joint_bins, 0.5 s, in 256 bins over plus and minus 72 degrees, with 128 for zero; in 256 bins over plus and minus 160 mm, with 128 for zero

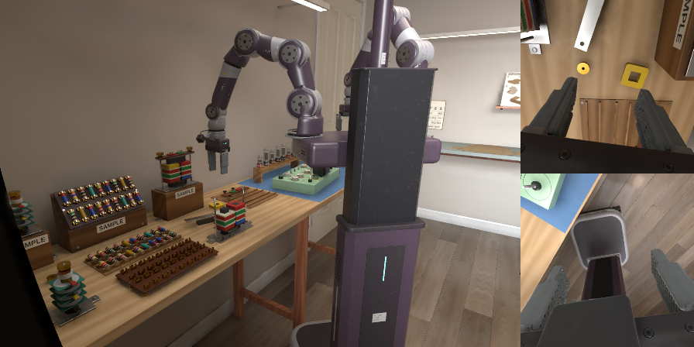R joints -17 -1 29 117 0 35 18, 335 -102 303, 0 0 -100, 0 -100 0, 94. L joints 59 15 47 94 -1 24 -113, 235 480 187, -1 0 -100, 82 58 -1, 64. Torso joints 822. Base. Camera -1015 508 498, 95 -15 -26, -15 -99 0

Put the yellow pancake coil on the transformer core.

128 128 128 128 128 128 128 255 117 150 121 106 129 135 134 174 128 128 128 128
